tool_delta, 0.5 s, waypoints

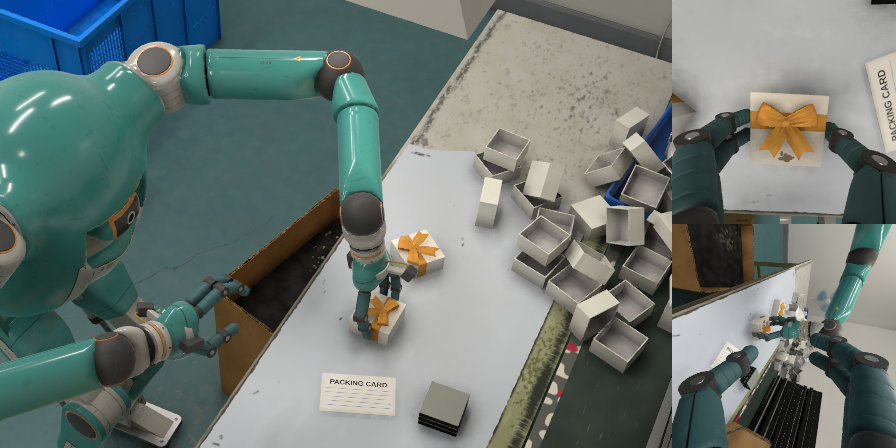R -116 1200 924, 66 35 66, 12 -92 37, 57, tips 0 -38 146, 12 36 147, -12 36 147. L 127 1373 1062, 18 98 -9, -45 1 -89, 75, tips 0 50 145, 12 -41 147, -12 -41 147. Camera 2157, 3 73 68, 100 -4 0

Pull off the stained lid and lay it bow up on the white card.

R508495505481496501500t500499500i500500500m500500500 L499500504500500500482t500487500i500511499m500511499
